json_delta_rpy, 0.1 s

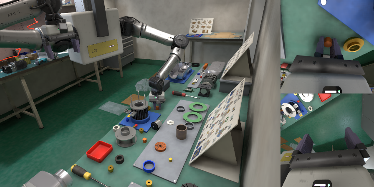R 313 -322 488, 0 0 -100, 0 -100 0, 94. L 336 177 7, 0 0 -100, -81 -58 0, 19. Base. Camera 1029 -589 637, -66 60 -45, 70 71 -8

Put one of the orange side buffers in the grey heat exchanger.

{"left": {"position": {"x": -0.1, "y": -1.4, "z": 13.0}, "grip": 0.00}}
